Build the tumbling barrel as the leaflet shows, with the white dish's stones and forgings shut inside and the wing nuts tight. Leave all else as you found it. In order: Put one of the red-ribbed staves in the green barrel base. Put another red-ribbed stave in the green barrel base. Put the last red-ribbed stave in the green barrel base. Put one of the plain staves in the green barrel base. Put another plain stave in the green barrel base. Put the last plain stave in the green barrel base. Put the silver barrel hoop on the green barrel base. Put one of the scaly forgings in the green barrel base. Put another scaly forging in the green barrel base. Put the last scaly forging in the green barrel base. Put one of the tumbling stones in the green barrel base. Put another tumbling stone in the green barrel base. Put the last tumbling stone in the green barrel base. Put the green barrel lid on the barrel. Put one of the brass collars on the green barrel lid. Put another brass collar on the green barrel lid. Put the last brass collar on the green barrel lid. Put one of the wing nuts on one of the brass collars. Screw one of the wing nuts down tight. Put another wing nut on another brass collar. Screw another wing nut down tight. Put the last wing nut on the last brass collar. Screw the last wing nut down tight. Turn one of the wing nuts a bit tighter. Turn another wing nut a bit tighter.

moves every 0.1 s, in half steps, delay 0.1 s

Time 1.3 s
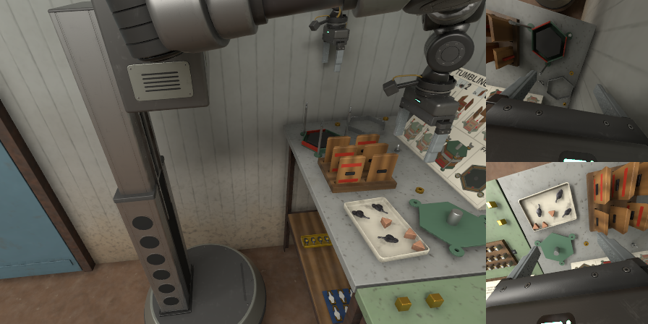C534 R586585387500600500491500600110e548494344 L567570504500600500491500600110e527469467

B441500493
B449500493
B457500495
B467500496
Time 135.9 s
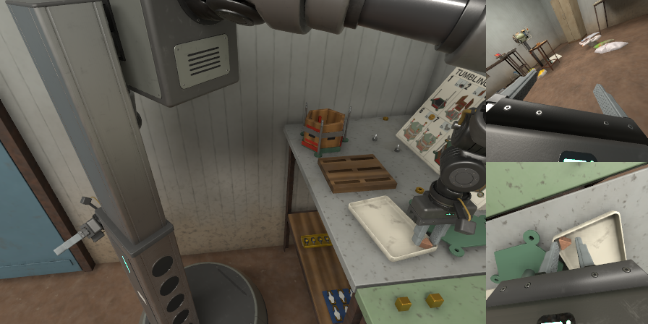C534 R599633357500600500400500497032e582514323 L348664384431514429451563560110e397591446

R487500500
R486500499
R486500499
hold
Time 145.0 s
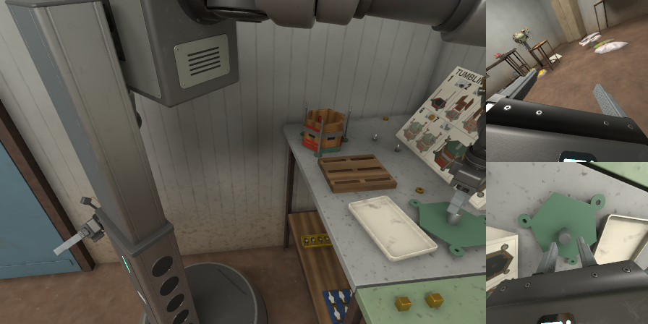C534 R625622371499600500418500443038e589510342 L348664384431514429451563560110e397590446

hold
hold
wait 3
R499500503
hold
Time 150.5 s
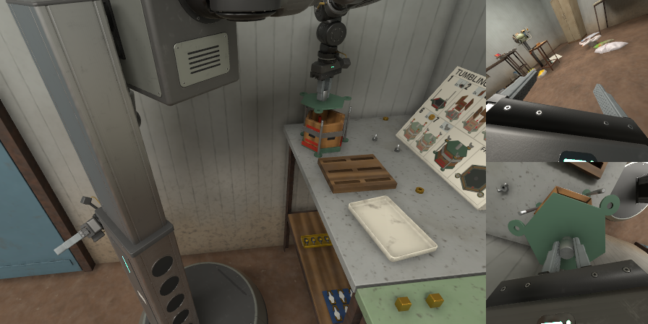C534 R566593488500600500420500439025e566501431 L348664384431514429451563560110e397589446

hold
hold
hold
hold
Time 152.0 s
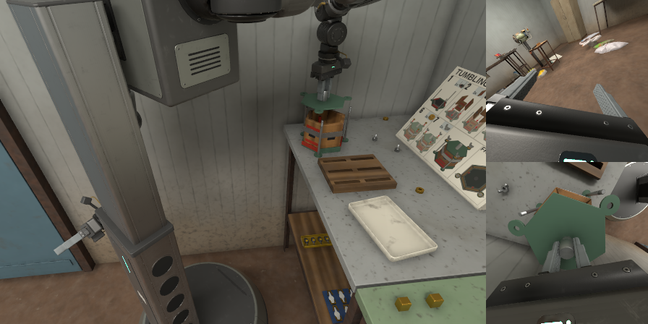C534 R566593487500600500421500439025e567501430 L348664384431514429451563560110e397590447

R511506483
R510508481
R509512484
R506512490
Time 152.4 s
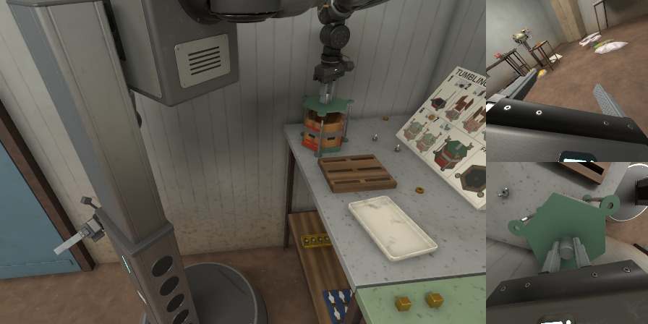C534 R569596484499600499421499439025e568502429 L348664384431514429451563560110e397590447

R503510496
R499508498
R497508499
R497506499
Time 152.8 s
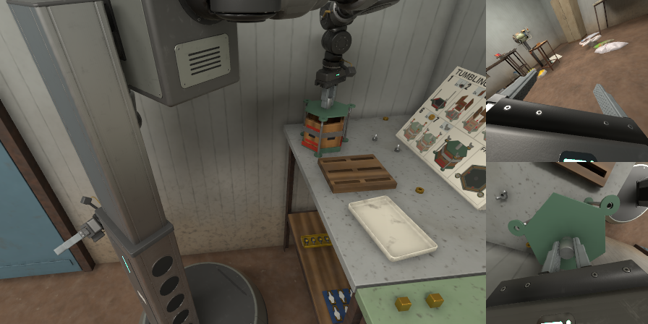C534 R569599483499600499421499439025e569505428 L348664384431514429451563560110e397590446

hold
R500494500
hold
hold
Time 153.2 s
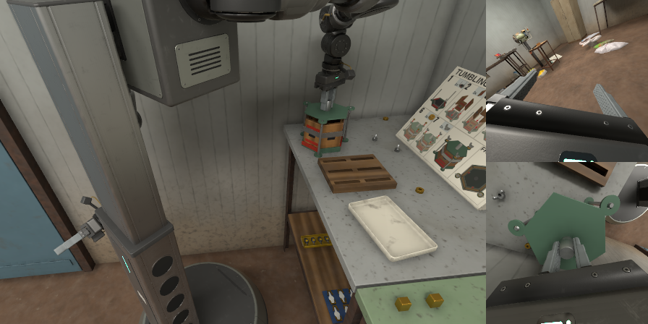C534 R569601483499600499421499439025e568506428 L349664384431514429451563560110e397590446

hold
R499498498
R499504498
R499506498
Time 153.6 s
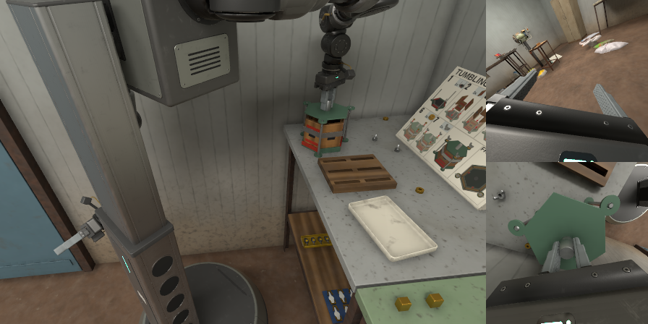C534 R569602483499600499421499439025e568507428 L348664384431514429451563560110e397590446

R497504499
R497506499
R497510499
R499508498
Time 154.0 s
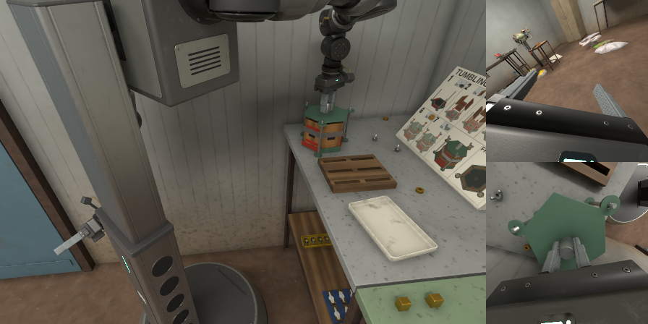C534 R569605483499600499421499439025e568509429 L348664384431514429451563560110e397590446

R499504498
hold
hold
R497500499500500500511
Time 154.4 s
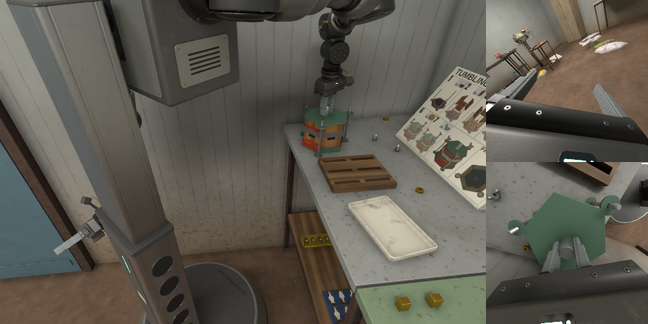C534 R569606483500600500421500439025e567510429 L348664384431514429451563560110e397590446

hold
R499502498
hold
hold
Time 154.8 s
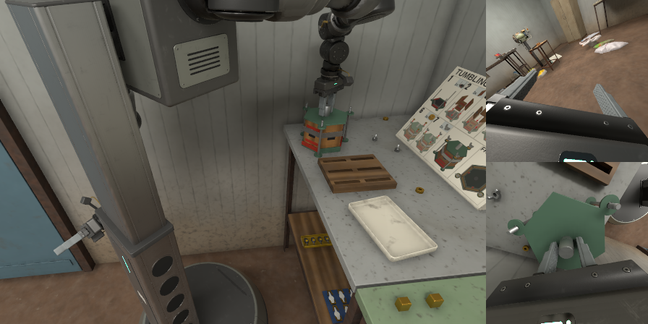C534 R569606483500600500421500439036e567510429 L348664384431514429451563560110e397590446

hold
hold
hold
R500484500
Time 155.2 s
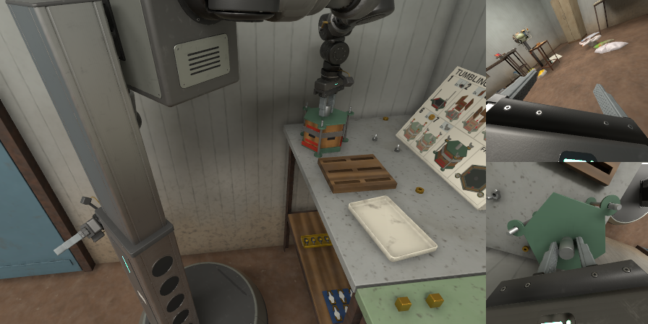C534 R569607483500600500421500439036e567510429 L348664384431514429451563560110e397590447

R500466500
R503442496
R508426489
R521428472e532444467
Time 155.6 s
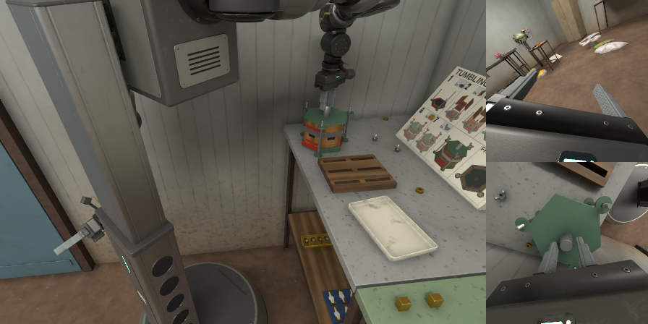C534 R570596482500600500421500439036e570503426 L348664384431514429451563560110e397590447

R533448452e539446454
R550486429e546466439
R564520413e549492426
R571548405
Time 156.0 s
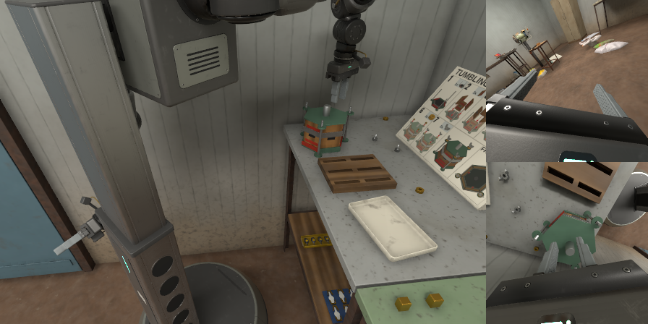C534 R579592470500600500421500438036e579496415 L348664384431514429451563560110e397590446

R574558401
R574562401
R572562402
R571562400
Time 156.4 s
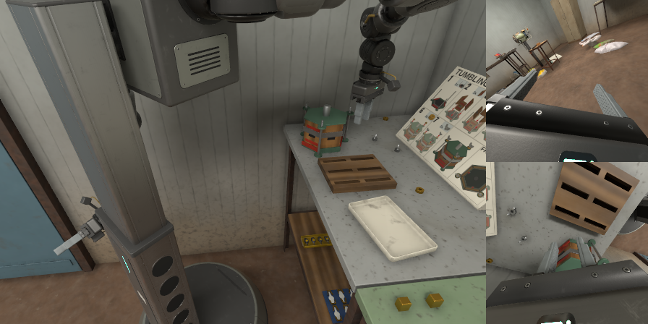C534 R594604449500600500421500438036e587503398 L348664384431514429451563560110e397590447

R571562400
R574562401
R573560404
R573560404
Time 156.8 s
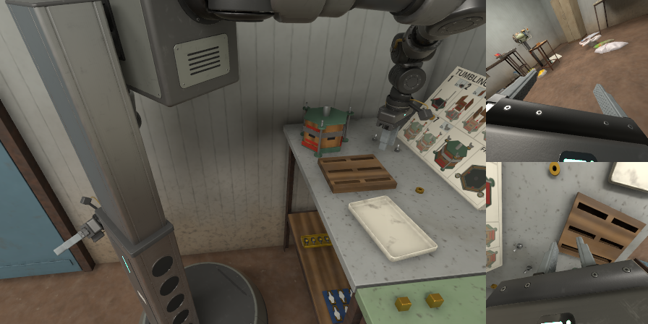C534 R609617429500600500421499438036e590510384 L348664384431514429451563560110e397590447

R570560403
R564554413
R555546425
R539534447
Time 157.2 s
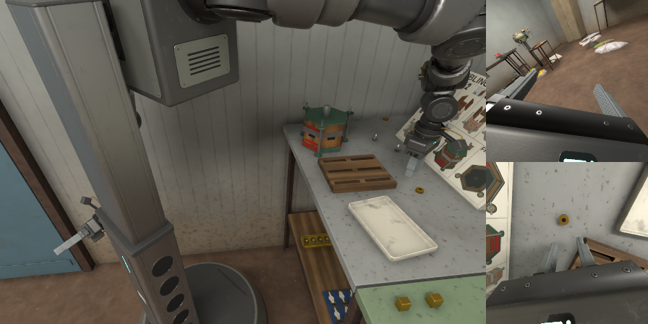C534 R622628411499600500421499438036e590518377 L348664384431514429451563560110e397590446

R525522466
R510510485
R504502495
hold
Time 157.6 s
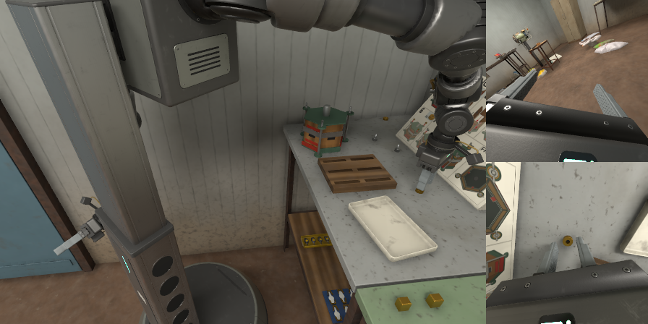C534 R625631406500600500421500439036e589521376 L348664384431514429451563560110e397590446

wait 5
R501500502
hold
hold
hold
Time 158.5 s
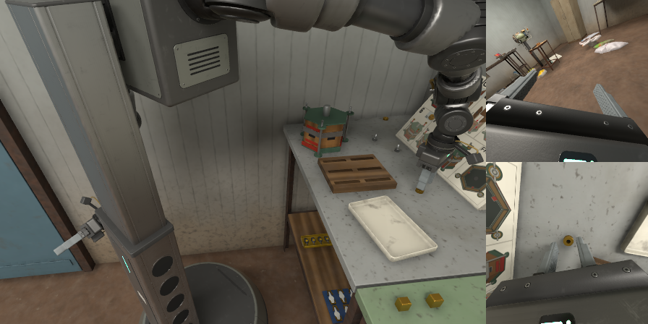C534 R626631407500600500421500439036e589521376 L348664384431514429451563560110e397590446

R496504502
R496510505
R494516506
R496520505
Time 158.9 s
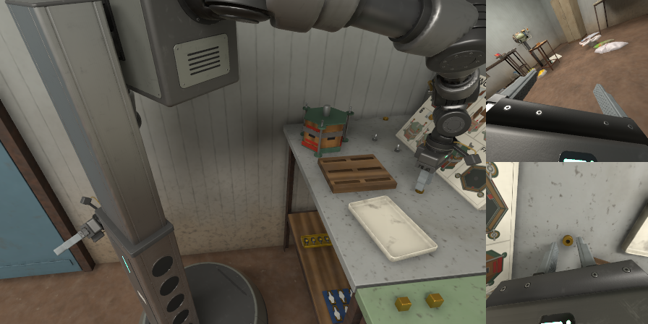C534 R625633407500600500421500439036e589522377 L348664384431514429451563560110e397590446

R499522503
R500522500500500500464
R499514498
R500504500
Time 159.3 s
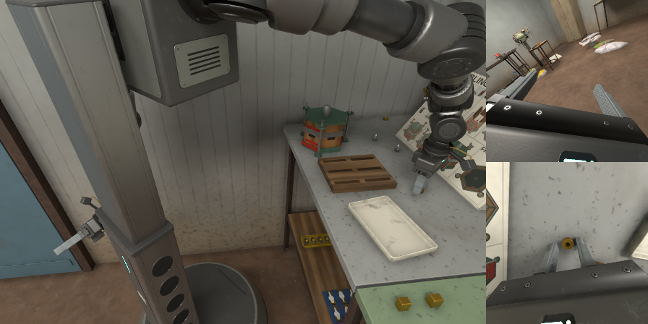C534 R625637407500600500421499439021e587526379 L348664384431514429451563560110e397590446

R500500500
hold
hold
R495490503
R489478508e509470491
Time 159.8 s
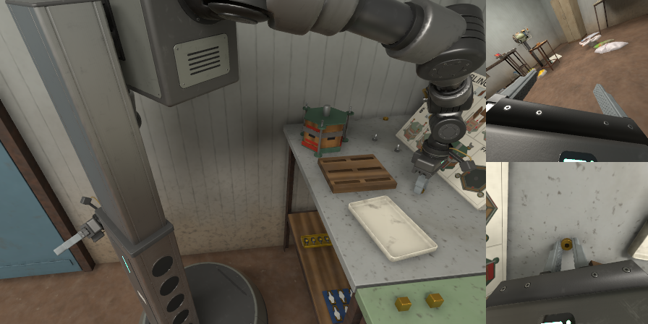C534 R624637408500600500421500439021e588525379 L348664384431514429451563560110e397590446

R476462522
R458452536
R437446552
R423442564
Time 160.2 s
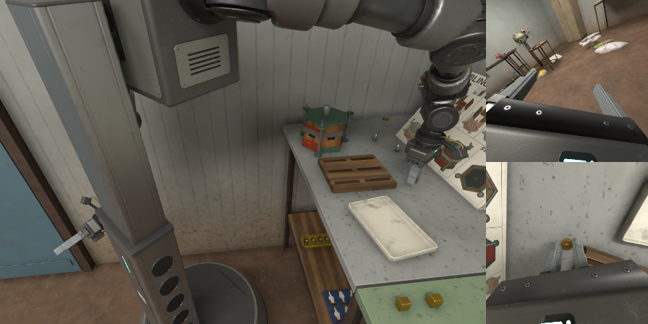C534 R618629413500600500421500439021e590519377 L348664384431514429451563560110e397590447

R417446573
R411448575
R411450575e498472538
R411450575e494470549
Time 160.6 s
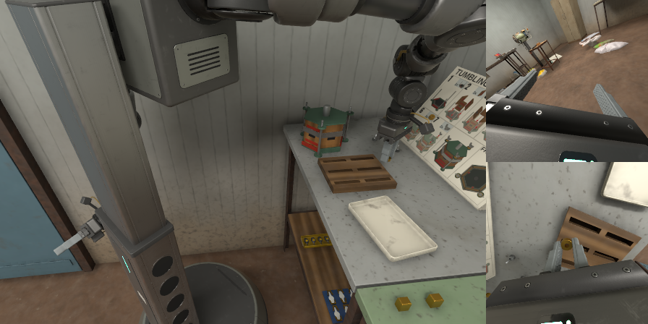C534 R601618427500600500421500439021e591512379 L348664384431514429451563560110e397590446

R411450575e491474559
R409450576e487478564
R411448575e483478566
R412450573e480478568
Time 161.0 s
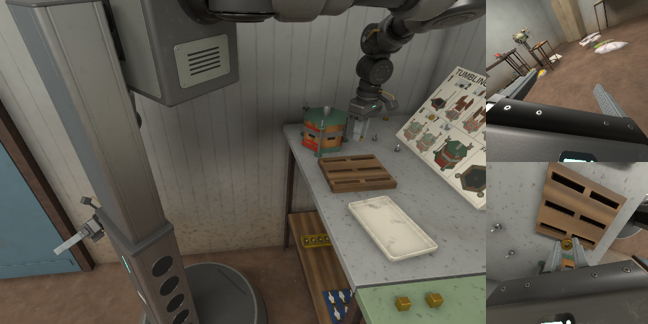C534 R581607445500600500421500439021e588506393 L348664384431514429451563560110e397591446

R414454572e475480571
R418462567e471484573
R433474557e472490561
R450488543e477496546
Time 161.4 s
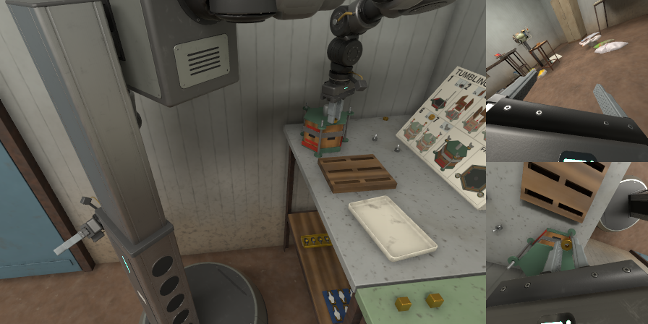C534 R566599457500600500421500439021e584503405 L348664384431514429451563560110e397591446

R470500525
R488506511
hold
hold
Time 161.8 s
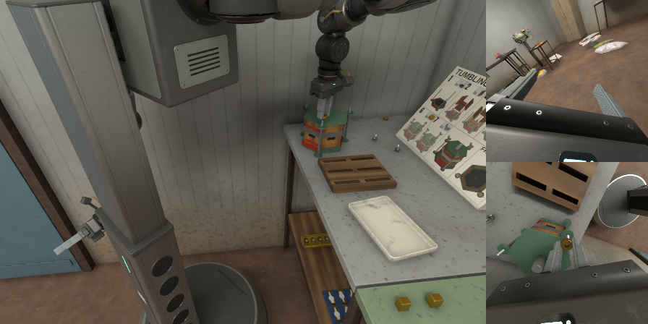C534 R561599462500600499421500439021e581503412 L348664384431514429451563560110e398591446

hold
hold
hold
R499504498
R501508497
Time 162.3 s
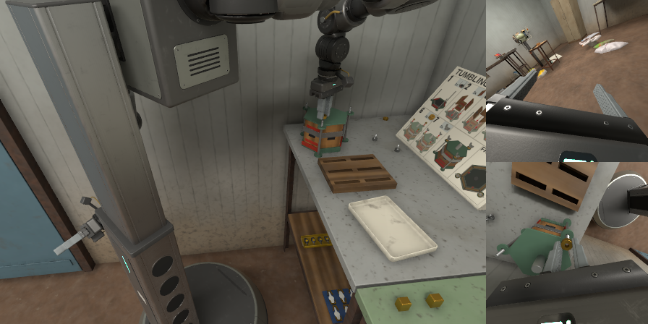C534 R561599462500600500421500439021e581503412 L348664384431514429451563560110e398591446

R501512497
R500510500
R500510500
R500508500
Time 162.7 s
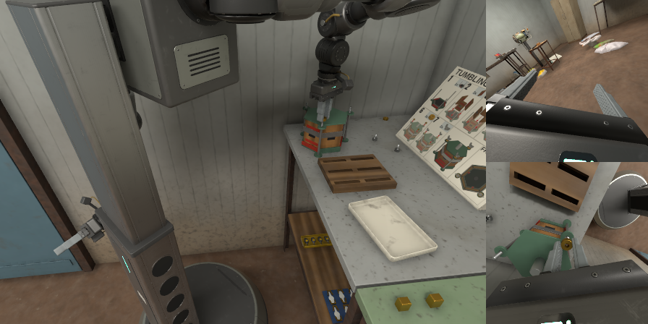C534 R561601461500600500421500439021e581504412 L348664384431514429451563560110e398591446

R500506500
hold
hold
hold
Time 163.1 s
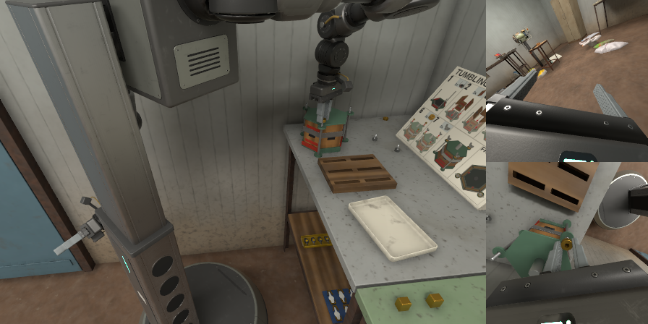C534 R561602461500600500421499439021e580505412 L348664384431514429451563560110e398591446

R500504500
R500508500
R500516500
R500520500
R500518500
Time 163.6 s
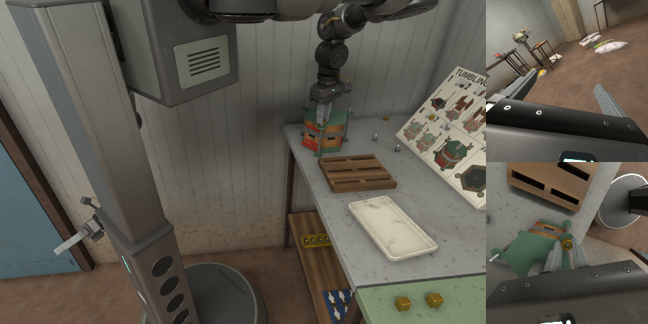C534 R561605461500600499421499439021e580507412 L348664384431514429451563560110e398591446

R500512500502500499510
R500508500
hold
hold
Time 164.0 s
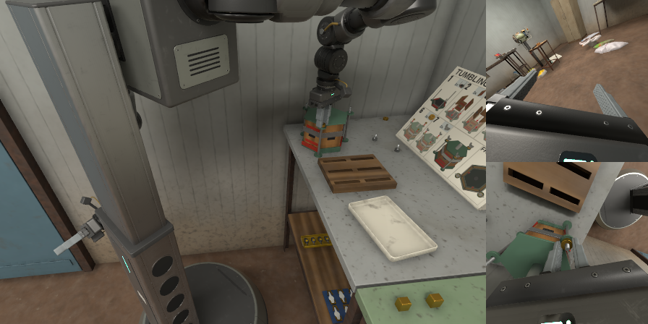C534 R561607461500600500421500439031e580508412 L348664384431514429451563560110e398591446

hold
hold
R502486499
R504474495
R511468483
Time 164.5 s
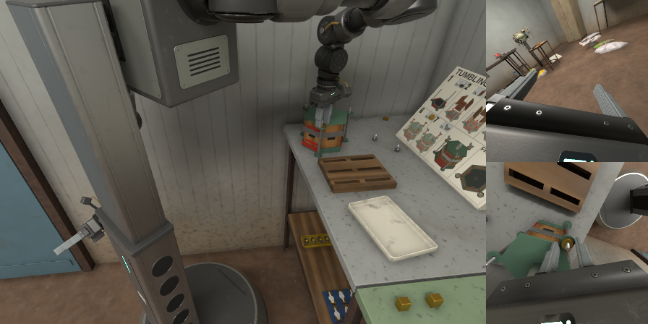C534 R561605461500600500421500439031e581507411 L348664384431514429451563560110e398591446

R519476464
R535494442
R547518422e532502428
R555544409e531516415
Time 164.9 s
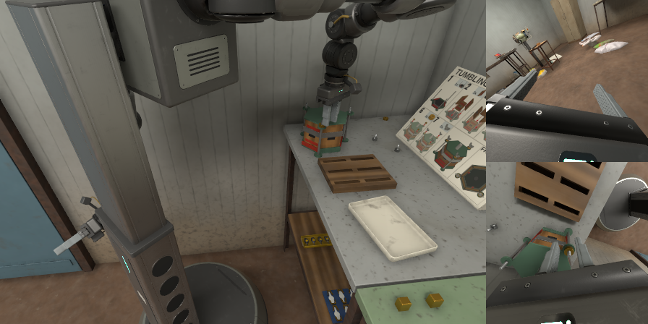C534 R567603451500600500421500439031e586505401 L348664384431514429451563560110e398591446

R558558405e527528411
R552558411e520528419
R545550423
R532536446
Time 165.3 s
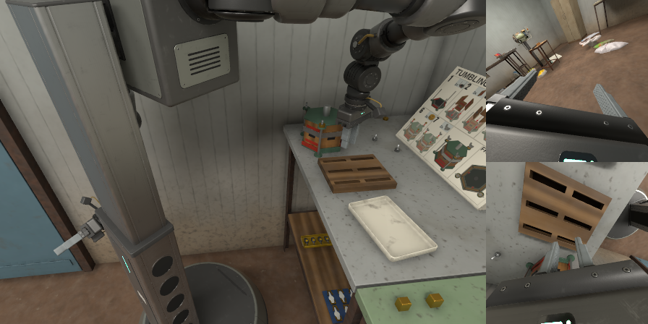C534 R577613434500600500421500439031e590509387 L348664384431514429451563560110e397590447

R520524466
R509510484
hold
R500500500
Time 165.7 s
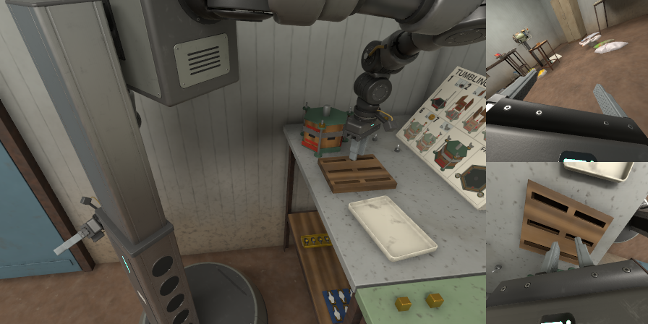C534 R581618428500600500421500439031e591512380 L348664384431514429451563560110e397590447

hold
hold
B503500496
B512500484
B525499468
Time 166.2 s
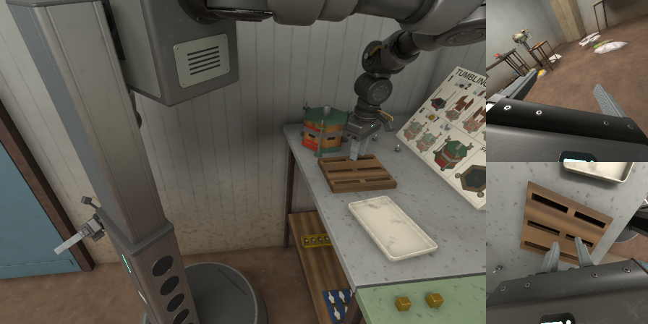C534 R582617426500600500420501440031e592512378 L349664387430514430452563561110e400590449

R505502502 L505498504 B538499454
B548498444
R507504501 B554497435
B554497432
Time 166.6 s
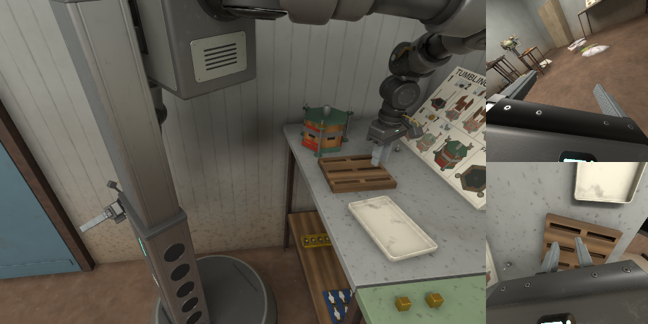C534 R600617414500600500411500455031e600512365 L363664415419514443463563568110e423590467

B551497437
L496500497 B544498444
B535499455
R496498502 B522499471
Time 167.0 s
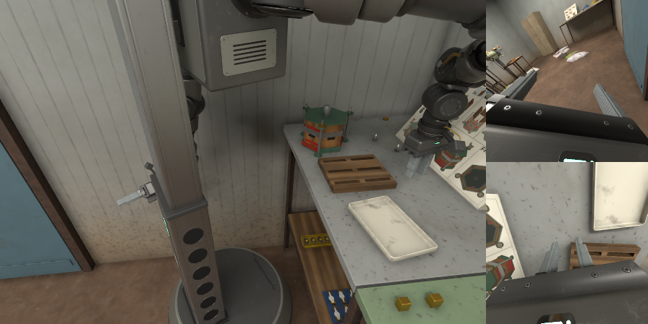C534 R615618399500600500405500470031e607512351 L382664439411514457475563573110e449590481

B509500489
R495496503 L494502497 B503500505
B504500519
B507500531
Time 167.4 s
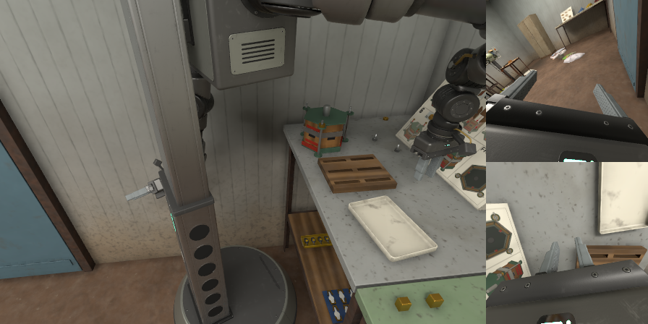C534 R617618401500600500405500470031e609512351 L384664440411514457475563573110e452590483

R505502504 B510500545
L505498502 B513501557
R501500506 B516501567
B517501572
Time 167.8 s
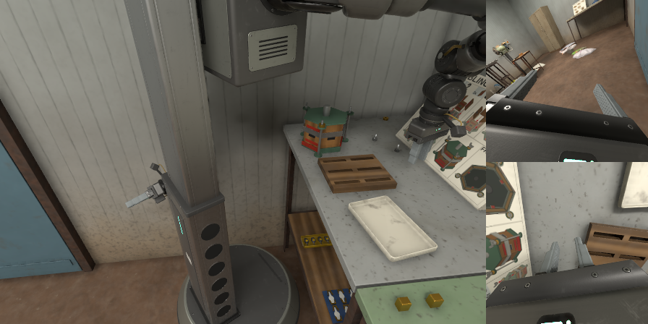C534 R624618428500600500411500455031e624512378 L387664428419514443463563568110e447590480

L497502499 B517501577
B517501579
B517501578
B517501574
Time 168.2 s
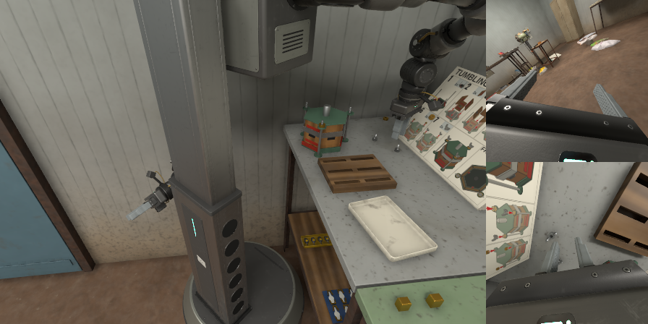C534 R625618464500600500423500436031e636512416 L394664412434514427449563558110e441590476

R500500500 L500500500 B516501569
B514501560
B511501549
B508500536
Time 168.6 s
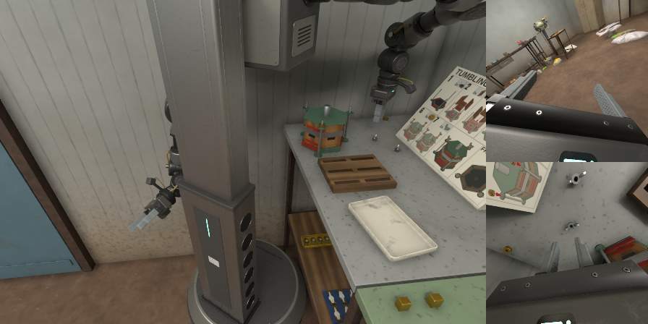C534 R620618494500600500436500424031e640512448 L402664401448514416440563548110e437590473

R500498496 B505500522
R502498495 L500500500
R502500495 L498500501
hold
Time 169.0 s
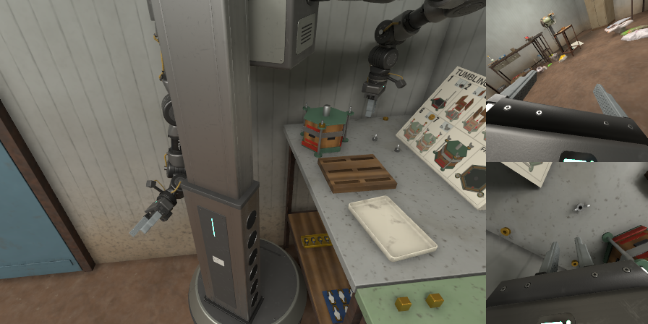C534 R618618499500600500439500421031e640512455 L404664399451514414438563546110e436590472

hold
hold
hold
hold
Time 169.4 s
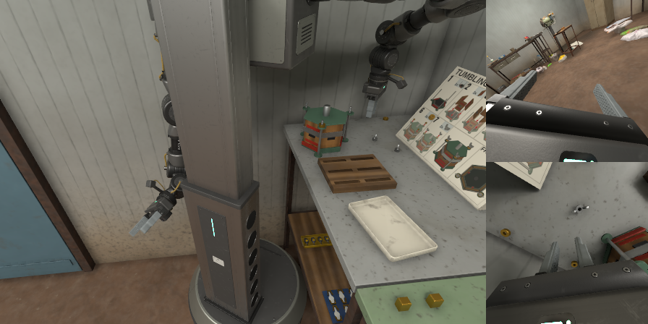C534 R618618499500600500439500421031e640512455 L404664399451514414438563546110e436590472

hold
R511504508503508501500
R525510521505518502503
R548520538511534503500
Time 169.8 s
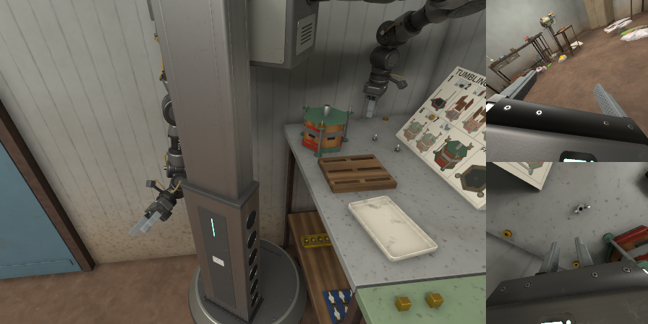C534 R621619501500600502434501425031e640513454 L404664399451514414438563546110e436590472

R568528554515550503500
R587536569520564507500
R597538579522572511500
R593536575522568511500
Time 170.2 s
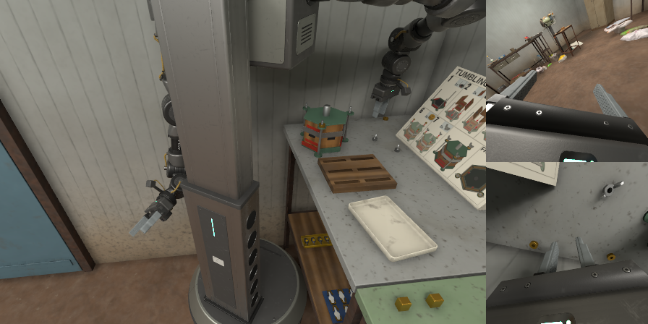C534 R635624512498599513412504452034e639518453 L404664399451514414438563546110e436590472

R581532565519560510500
R558524548514542508500
R537514530510528506500
R518506516506514503500
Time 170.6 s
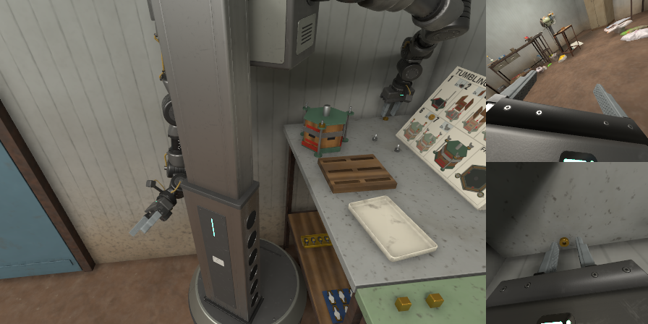C534 R650630524498597525401500490034e634528458 L404664399451514414438563546110e436590472

hold
hold
hold
R499504510
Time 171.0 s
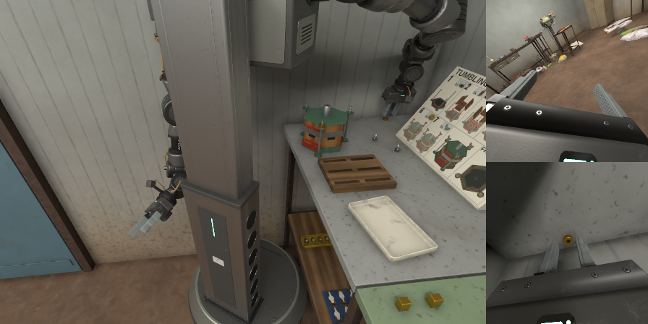C534 R651631524498597526400500492034e633529458 L404664399451514414438563546110e436590472

R495510516
R495516516
R497518511
R498522505
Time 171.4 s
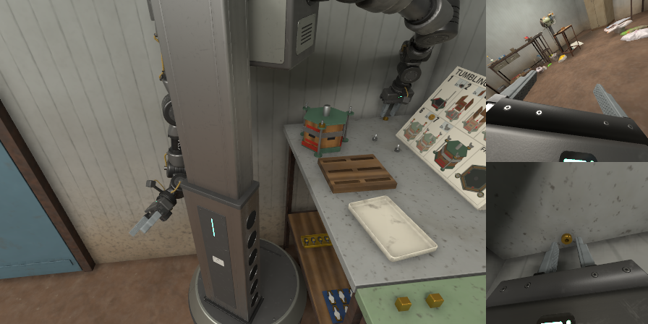C534 R650634527498597526400500492034e630531462 L404664399451514414438563546110e436590472

R498522501500500500466
R502516499
hold
hold
